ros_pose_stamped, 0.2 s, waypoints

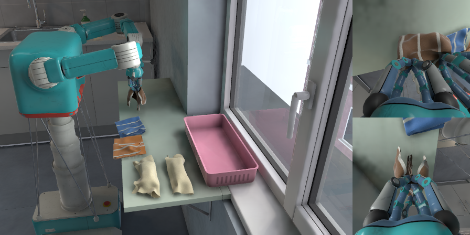R 388 13 148, 2 19 -98, -62 77 13, 1, tips 0 -9 125, 9 0 125, 0 5 123, -6 0 124. L 393 92 147, -4 -19 -98, 62 -77 13, 4, tips 0 8 125, 7 0 123, 0 -9 124, -8 0 123. Base. Camera 376 -1494 768, 12 88 -47, 99 -15 -1
right_pose: {position: {x: 0.3883, y: 0.0130, z: 0.1479}, orientation: {x: -0.329, y: 0.940, z: 0.085, w: 0.040}}
right_gripper: {position: 0.0011}
right_thumb: {thumb_x: 0.0000, thumb_y: -0.0092, thumb_z: 0.1249}
right_index: {index_x: 0.0091, index_y: 0.0000, index_z: 0.1247}
right_middle: {middle_x: 0.0000, middle_y: 0.0052, middle_z: 0.1234}
right_ring: {ring_x: -0.0058, ring_y: 0.0000, ring_z: 0.1235}
left_pose: {position: {x: 0.3926, y: 0.0920, z: 0.1468}, orientation: {x: 0.940, y: 0.328, z: -0.048, w: 0.084}}
left_gripper: {position: 0.0035}
left_thumb: {thumb_x: 0.0000, thumb_y: 0.0078, thumb_z: 0.1247}
left_index: {index_x: 0.0071, index_y: 0.0000, index_z: 0.1227}
left_middle: {middle_x: 0.0000, middle_y: -0.0091, middle_z: 0.1237}
left_ring: {ring_x: -0.0082, ring_y: 0.0000, ring_z: 0.1233}
base: {forward: 0.0000, left: 0.0000, turn_left: 0.000}

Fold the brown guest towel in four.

right_pose: {position: {x: 0.3936, y: 0.0083, z: 0.1472}, orientation: {x: -0.394, y: 0.915, z: 0.084, w: 0.033}}
right_gripper: {position: 0.0000}
right_thumb: {thumb_x: 0.0000, thumb_y: 0.0226, thumb_z: 0.1008}
right_index: {index_x: -0.0295, index_y: 0.0000, index_z: 0.0881}
right_middle: {middle_x: 0.0000, middle_y: -0.0306, middle_z: 0.0882}
right_ring: {ring_x: 0.0313, ring_y: 0.0000, ring_z: 0.0880}
left_pose: {position: {x: 0.3880, y: 0.0940, z: 0.1468}, orientation: {x: 0.915, y: 0.391, z: -0.044, w: 0.085}}
left_gripper: {position: 0.0000}
left_thumb: {thumb_x: 0.0000, thumb_y: -0.0227, thumb_z: 0.1007}
left_index: {index_x: -0.0289, index_y: 0.0000, index_z: 0.0891}
left_middle: {middle_x: 0.0000, middle_y: 0.0280, middle_z: 0.0901}
left_ring: {ring_x: 0.0283, ring_y: 0.0000, ring_z: 0.0898}
base: {forward: -0.0006, left: 0.0000, turn_left: 0.001}
